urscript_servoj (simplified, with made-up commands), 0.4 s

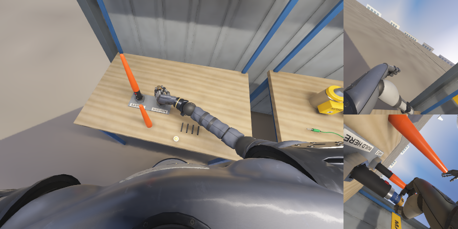R joints 14 19 -44 81 -24 20 -45, 572 1 173, 97 25 5, -25 97 0, 11, tips 15 28 124, 15 63 125, 7 45 62, -10 42 56, -22 42 51. L joints -9 66 54 143 41 -92 120, 423 455 610, 93 -15 -34, -17 -98 -3, 96, tips 15 12 123, 21 -106 124, 4 -106 125, -13 -107 122, -28 -104 102. Torso joints 857. Base. Head -8 64. Camera 112 -9 747, 44 -6 -90, -14 -99 0
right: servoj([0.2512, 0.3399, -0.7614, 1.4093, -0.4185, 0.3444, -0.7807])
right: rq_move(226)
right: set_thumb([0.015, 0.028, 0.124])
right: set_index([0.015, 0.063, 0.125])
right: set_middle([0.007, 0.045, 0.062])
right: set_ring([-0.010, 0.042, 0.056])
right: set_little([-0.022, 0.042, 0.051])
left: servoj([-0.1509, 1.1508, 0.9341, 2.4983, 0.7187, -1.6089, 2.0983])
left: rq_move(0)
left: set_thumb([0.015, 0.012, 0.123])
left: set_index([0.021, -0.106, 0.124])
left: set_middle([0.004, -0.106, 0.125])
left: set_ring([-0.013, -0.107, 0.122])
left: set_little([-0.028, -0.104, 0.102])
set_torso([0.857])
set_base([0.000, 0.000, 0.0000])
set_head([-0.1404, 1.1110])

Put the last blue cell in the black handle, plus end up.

right: servoj([0.1986, 0.2791, -0.6752, 1.3405, -0.4315, 0.4834, -0.8995])
right: rq_move(255)
right: set_thumb([0.016, 0.045, 0.119])
right: set_index([0.018, 0.045, 0.120])
right: set_ring([-0.010, 0.042, 0.057])
right: set_little([-0.021, 0.042, 0.051])
left: servoj([-0.1508, 1.1516, 0.9335, 2.4987, 0.7185, -1.6092, 2.0993])
set_base([0.000, 0.000, -0.0003])
